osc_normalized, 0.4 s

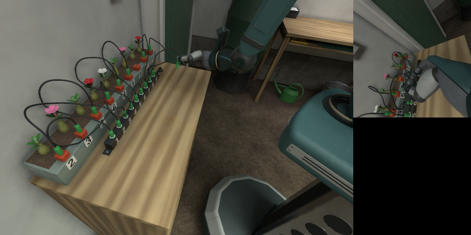R 565 184 1011, 61 78 -14, 66 -59 -47, 0, tips 18 38 106, 19 51 107, 6 45 63. Base. Camera 112 580 1335, 50 -47 -72, -64 -77 6

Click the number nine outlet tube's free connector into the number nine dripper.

[0.483, 0.236, 0.009, -0.103, -0.639, 0.089, 1.00, 0.000, 0.000, 0.000, 0.000, 0.000, 0.000, 0.000, 0.000, 0.000, 0.000, 0.000, 0.000]
